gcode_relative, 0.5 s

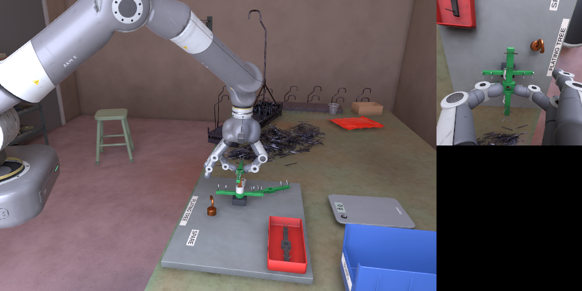R 668 151 129, -1 0 -100, -94 35 1, 18, tips 0 -23 158, 30 95 176, 0 18 159, -30 108 171. Base. Camera 383 -762 574, 22 91 -36, 97 -23 1

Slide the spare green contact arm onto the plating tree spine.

G91 G1 X-0.1 Y0.1 Z-17.4 A0.0 B0.0 C0.0 S3.1
